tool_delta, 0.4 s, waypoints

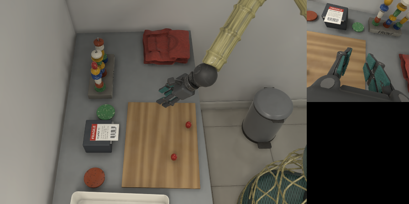R 38 1080 727, -61 78 12, 18 0 98, 44. Base. Camera 1234, -1 84 55, 100 1 0

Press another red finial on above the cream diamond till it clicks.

R364463468500499500500 B500500500
